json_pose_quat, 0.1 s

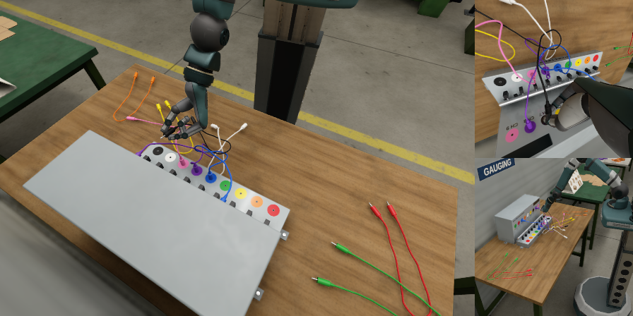R 657 -143 1026, 65 -64 -42, 17 66 -73, 2, tips 15 35 124, 16 57 125, 7 45 63. Camera 929 135 1447, -51 -20 -83, -35 94 -1
{"arm": {"position": [0.657, -0.143, 1.026], "rotation": [0.353, -0.068, 0.840, -0.407], "gripper": 0.002, "thumb": [0.015, 0.035, 0.124], "index": [0.016, 0.057, 0.125], "middle": [0.007, 0.045, 0.063]}}

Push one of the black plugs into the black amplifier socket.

{"arm": {"position": [0.685, -0.149, 1.009], "rotation": [0.341, -0.126, 0.835, -0.414], "gripper": 0.000, "thumb": [0.017, 0.048, 0.119], "index": [0.018, 0.045, 0.121]}}
